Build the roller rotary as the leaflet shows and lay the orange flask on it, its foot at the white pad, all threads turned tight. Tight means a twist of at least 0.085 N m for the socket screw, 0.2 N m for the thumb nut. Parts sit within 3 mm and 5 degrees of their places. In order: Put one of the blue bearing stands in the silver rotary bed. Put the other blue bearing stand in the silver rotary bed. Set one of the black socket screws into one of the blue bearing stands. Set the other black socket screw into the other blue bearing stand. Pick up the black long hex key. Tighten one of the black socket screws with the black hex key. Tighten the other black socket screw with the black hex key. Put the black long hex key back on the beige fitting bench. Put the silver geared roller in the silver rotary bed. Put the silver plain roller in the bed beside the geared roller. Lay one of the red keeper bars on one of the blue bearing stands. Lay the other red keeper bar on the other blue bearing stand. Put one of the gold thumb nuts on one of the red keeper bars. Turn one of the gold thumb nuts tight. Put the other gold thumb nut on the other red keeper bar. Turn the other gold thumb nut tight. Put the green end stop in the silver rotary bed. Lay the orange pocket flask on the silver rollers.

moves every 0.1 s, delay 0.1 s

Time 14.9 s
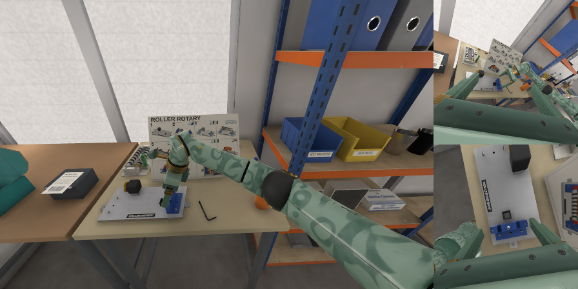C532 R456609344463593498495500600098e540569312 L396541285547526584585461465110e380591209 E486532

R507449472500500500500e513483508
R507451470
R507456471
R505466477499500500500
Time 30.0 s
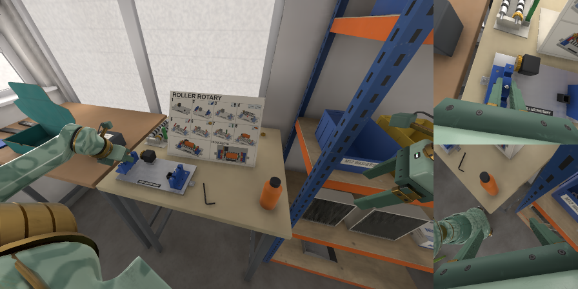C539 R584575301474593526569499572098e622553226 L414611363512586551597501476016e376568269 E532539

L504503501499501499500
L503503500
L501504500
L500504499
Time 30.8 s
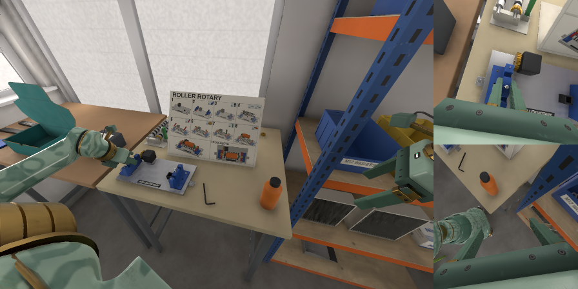C539 R584575301474593526569499572098e622553226 L415616364514586549597499474016e377568271 E532539

L500505500
L500503500
L500501500
hold
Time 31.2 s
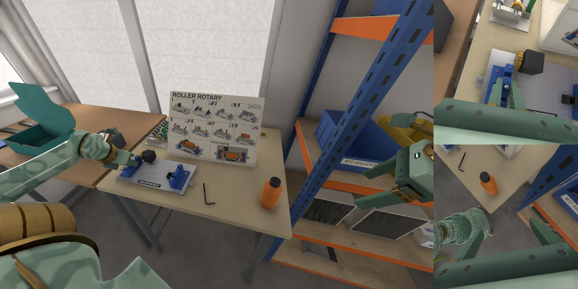C539 R584575301474593526569499572098e622553226 L415618364514586549597499474016e377569271 E532539

hold
L500499500
hold
hold
hold
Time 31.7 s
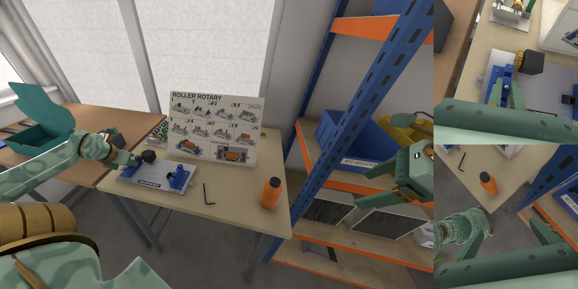C539 R584575301474593526569499572098e622553226 L415618364514586549597499474016e377569271 E532539

hold
hold
L500500500500500500510
L500500500500500500508
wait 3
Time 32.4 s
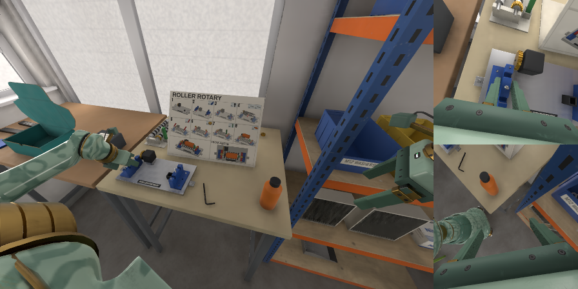C539 R584575301474593526569499572098e622553226 L415618364514586549597499474024e377569271 E532539

hold
R488499498 L500490500
R474499497 L500478500
R463499495 L500468499
R458500494 L500462499e498491504
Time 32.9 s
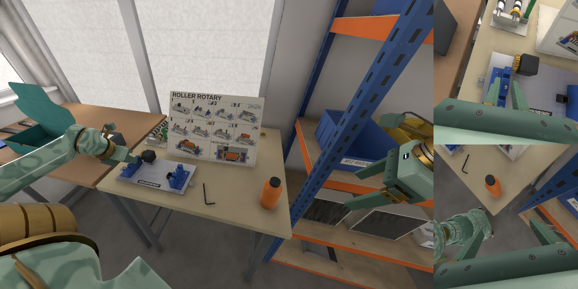C539 R574575300474593526569499572098e621554229 L415610364514586549597499474024e376565271 E532539

R465500495 L500462500500501500500
R475499497 L501465500
R485499498 L501473500
R492499499 L501482500
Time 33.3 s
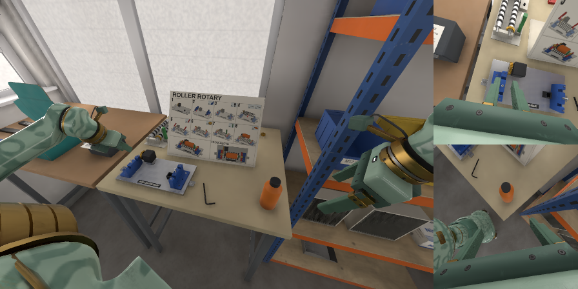C539 R563575299474593526569499572098e618555233 L415596364514586549596499474024e375562272 E532539

L500489500
L500493500
R500500499
hold
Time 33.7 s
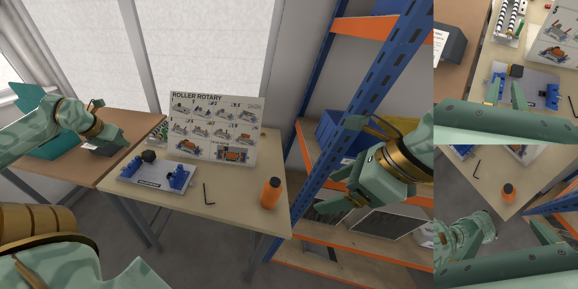C539 R561575299474593526569500572098e618555234 L415592364514586549596499474024e375560274 E532539

hold
hold
B500502500
B502509500
B504518499
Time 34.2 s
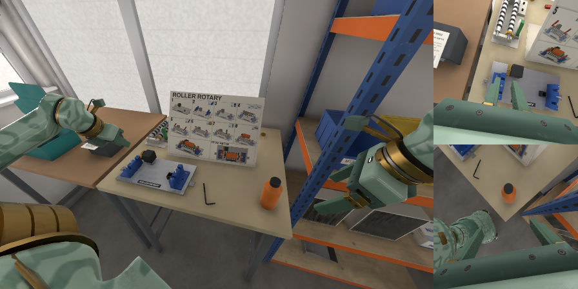C539 R561575299473593526569500572098e617555235 L415591364514586549596500474024e374560274 E532539

B506527499
L498501501 B508536498
B509543498
B510548498
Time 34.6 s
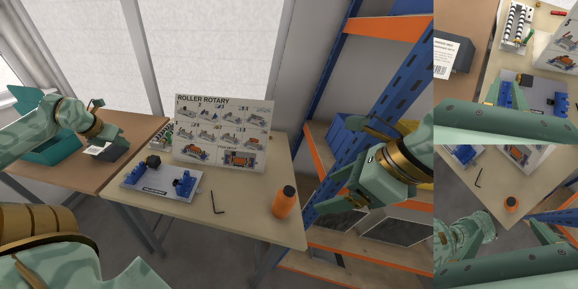C539 R561575299473593526569500572098e619555233 L415591364514586549596500474024e376560272 E532539

B512553498
B512556497
B512556497
B512556498
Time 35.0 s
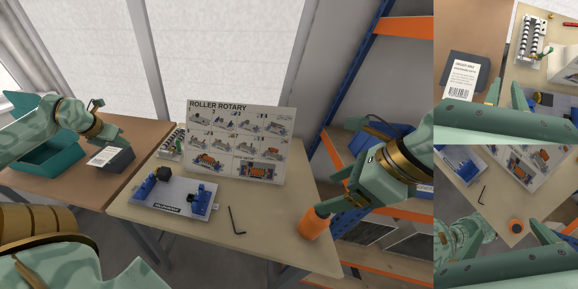C539 R561575299474593526569500572098e618555234 L415592364514586549596499474024e375560273 E532539

B512553498
B511549498
B509543498
B507536498
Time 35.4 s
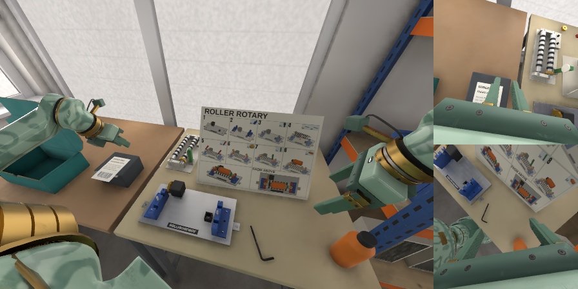C539 R561575298474593526569500572098e619555232 L415592364514586549596499474024e377560271 E532539

B506528499
B504519499
B502510500
hold
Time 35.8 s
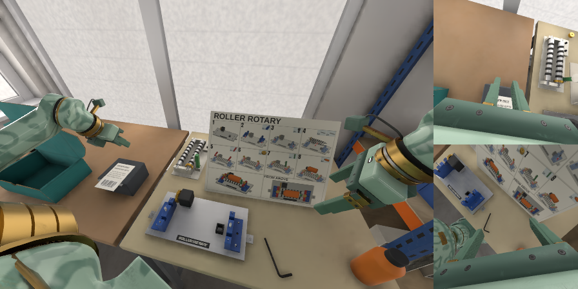C539 R561575298474593526569500572098e618555234 L415592364514586549596499474024e375560273 E532539

hold
hold
hold
hold
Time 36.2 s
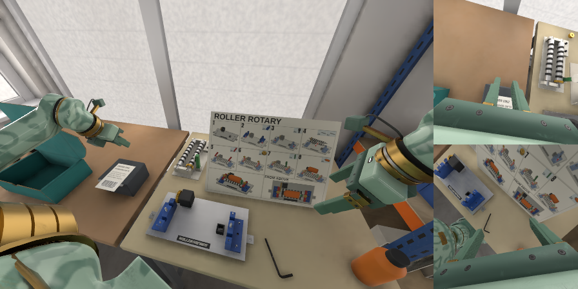C539 R561575299474593526569500572098e618555234 L415592364514586549596499474024e375560274 E532539

hold
L511495493499505501500
L523490488498512503500
L538487486497520505500
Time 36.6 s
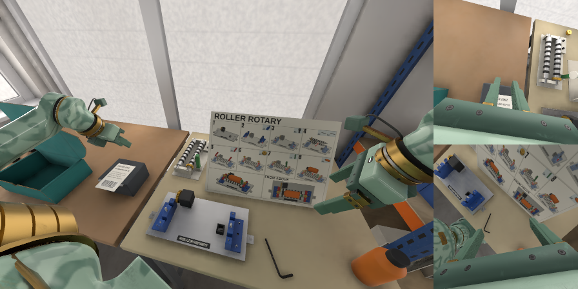C539 R561575299474593526569500572098e618555234 L419590362515587547595500468024e375559274 E532539

L550486487496526506500e504484528
L557488495495529506500e510482542
L559492506494530506500
L558497515494531507500
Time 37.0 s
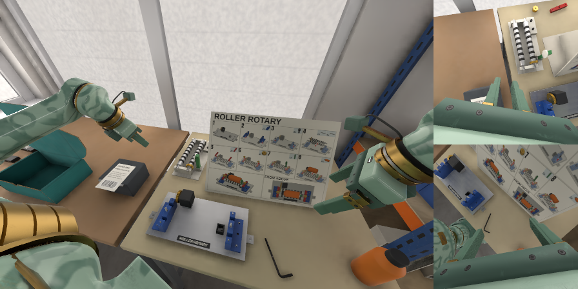C539 R561575299474593526569499572098e618555235 L440585359523591534575506435024e377553286 E532539

L556501521495530506500
L554505526496528505500
L551510528496527505500
L545518531497524505500
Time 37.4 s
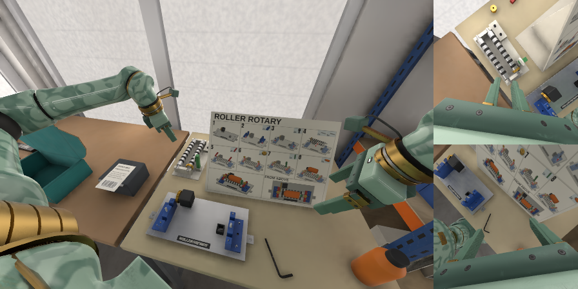C539 R561575299474593526569499572098e618555234 L466588369524596513535505406024e397536316 E532539

L539526534497521504500
L533533536498517503500
L527538536499514502500
L522538534499512502500
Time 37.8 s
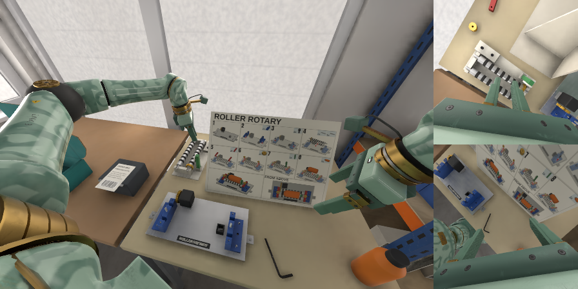C539 R561575299474593526569500572098e617555234 L480599383520598503510501401024e414535329 E532539

L519535531500510502500
L513528522500507501500
L506521513501504501500
L502513506
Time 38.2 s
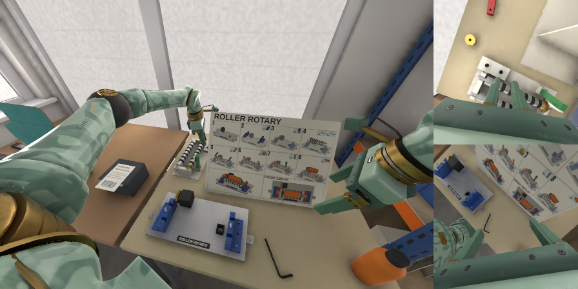C539 R561575299474593526569500572098e617555234 L487613393518598498496499400024e436542336 E532539

L500508502
L499503501501500500500
hold
hold
